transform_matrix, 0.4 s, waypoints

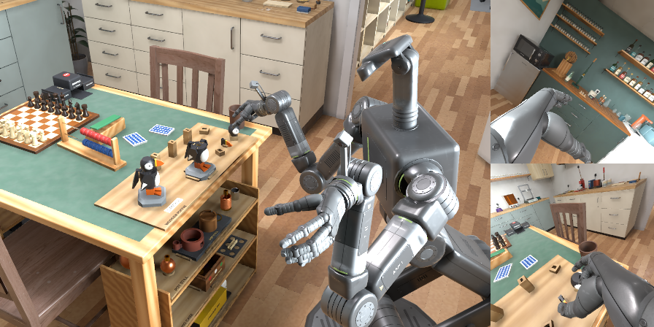R 455 -568 417, 73 -6 -68, -11 -99 -3, 46, tips 15 5 124, 15 88 126, 7 43 74, -10 40 66, -21 40 59. L 482 455 729, 97 10 -22, 8 -99 -13, 96, tips 15 12 123, 21 -106 124, 4 -106 125, -13 -107 122, -28 -104 102. Base. Camera 627 1133 1295, -11 -84 -53, -99 12 1
right matrix: 0.671 -0.112 0.732 0.455 -0.097 -0.993 -0.064 -0.568 0.735 -0.028 -0.678 0.417; gripper: 0.046; thumb: 0.015 0.005 0.124; index: 0.015 0.088 0.126; middle: 0.007 0.043 0.074; ring: -0.010 0.040 0.066; little: -0.021 0.040 0.059
left matrix: 0.233 0.076 0.970 0.482 -0.112 -0.988 0.104 0.455 0.966 -0.133 -0.222 0.729; gripper: 0.096; thumb: 0.015 0.012 0.123; index: 0.021 -0.106 0.124; middle: 0.004 -0.106 0.125; ring: -0.013 -0.107 0.122; little: -0.028 -0.104 0.102
base: 0.000 0.000 0.000

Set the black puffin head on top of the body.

right matrix: 0.579 0.014 0.816 0.416 0.004 -1.000 0.014 -0.612 0.816 -0.005 -0.579 0.394; ring: -0.010 0.040 0.065
left matrix: 0.233 0.077 0.970 0.482 -0.112 -0.988 0.105 0.456 0.966 -0.133 -0.221 0.728
